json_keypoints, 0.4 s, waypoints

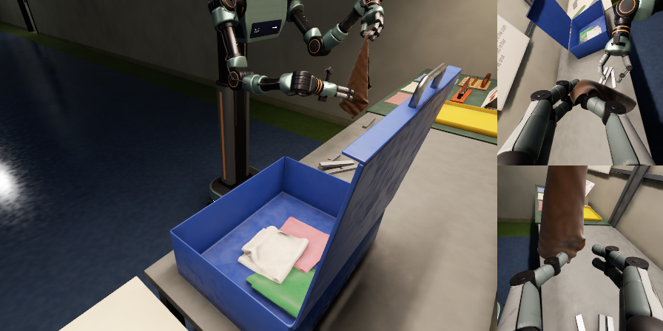R 635 -108 1069, 39 86 -34, 91 -31 27, 36, tips 0 -27 145, 12 25 146, -12 26 147. L 640 13 1278, 39 -73 -56, -82 0 -58, 0, tips 0 -2 143, 12 -7 148, -12 -1 145. Base. Camera 1109 -1222 1458, -56 63 -54, 74 67 0
{"right": {"points": [588.2, -211.2, 1109.3, 609.7, -99.7, 1061.4, 660.4, -117.0, 1076.4], "thumb": [0.0, -27.1, 145.0], "index": [11.5, 25.3, 146.4], "middle": [-11.5, 25.9, 146.5]}, "left": {"points": [593.0, 100.5, 1344.5, 631.6, 12.6, 1271.9, 647.9, 12.5, 1283.4], "thumb": [0.0, -2.2, 143.0], "index": [11.5, -7.0, 147.7], "middle": [-11.5, -0.6, 145.4]}, "base": [0.0, 0.0, 0.000]}

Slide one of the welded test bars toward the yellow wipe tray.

{"right": {"points": [576.5, -231.0, 1107.8, 599.4, -117.0, 1066.9, 650.3, -136.8, 1078.3], "thumb": [0.0, -27.2, 145.0], "index": [11.5, 25.9, 147.1], "middle": [-11.5, 25.7, 146.5]}, "left": {"points": [593.0, 101.0, 1344.3, 631.6, 13.0, 1271.7, 648.0, 12.9, 1283.2], "thumb": [0.0, -27.0, 125.2], "index": [11.5, 19.9, 132.1], "middle": [-11.5, 20.1, 132.4]}, "base": [-0.2, -0.2, 0.000]}
